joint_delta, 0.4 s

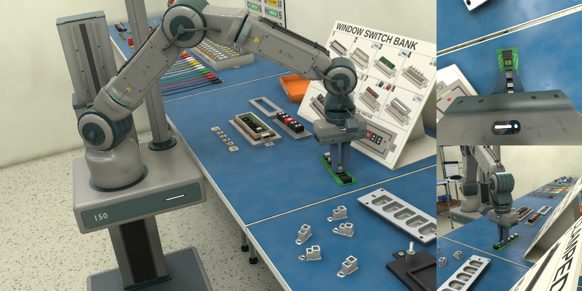R joints -54 42 7 79 -6 60 70, 372 513 22, 0 0 -100, -13 -99 1, 13. Torso joints 401. Base. Camera 1250 28 601, -87 20 -45, 28 95 -12

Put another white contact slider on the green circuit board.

R500501500500500498500515 B500500500
